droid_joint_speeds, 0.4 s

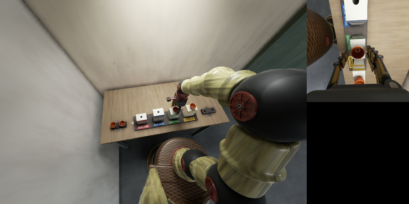R joints -5 -11 38 118 -1 36 83, 399 34 992, 0 -1 -100, 98 22 0, 61. Torso joints 249. Camera 41 195 1723, 49 2 -87, 5 -100 0

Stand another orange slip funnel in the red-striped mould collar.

[-0.03, -0.05, -0.05, 0.01, 0.00, 0.08, 0.03, 0.54, 0.000]
